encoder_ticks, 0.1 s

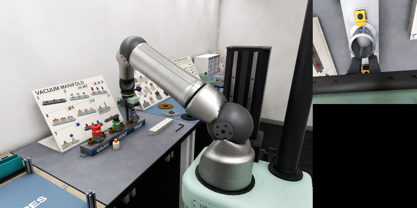R joints 92 58 -41 75 40 61 41, -229 -572 70, 0 0 -100, 0 100 0, 13. Torso joints 513. Base. Camera 582 109 494, -81 -50 -31, -53 85 -1
3095,2708,1576,2905,2504,2745,2516,13,513,0,0,2048

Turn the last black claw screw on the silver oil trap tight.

3093,2717,1576,2886,2501,2753,2529,12,513,0,0,2048
